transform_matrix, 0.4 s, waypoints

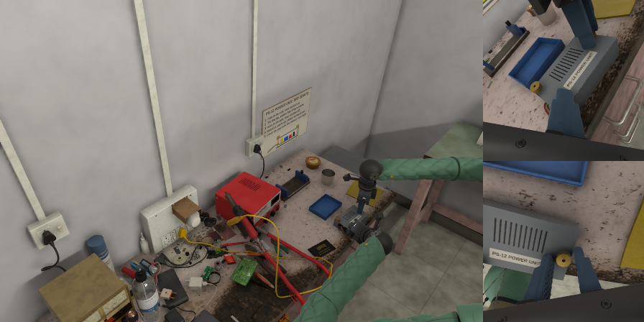R 751 -126 49, 0 0 -100, 57 -82 0, 28. L 701 -21 48, 79 -37 -48, -61 -50 -62, 0. Base. Camera 133 910 1095, 67 -45 -59, -56 -83 0
right matrix: 0.824 0.567 0.002 0.751 0.567 -0.824 0.000 -0.126 0.002 0.001 -1.000 0.049; gripper: 0.028
left matrix: 0.015 -0.608 0.794 0.701 -0.784 -0.500 -0.368 -0.021 0.621 -0.616 -0.484 0.048; gripper: 0.000
base: 0.000 0.000 0.000

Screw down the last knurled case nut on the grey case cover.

right matrix: 0.040 0.999 0.001 0.752 0.999 -0.040 0.001 -0.126 0.001 0.001 -1.000 0.050
left matrix: 0.026 -0.618 0.786 0.701 -0.788 -0.496 -0.364 -0.021 0.615 -0.610 -0.500 0.042
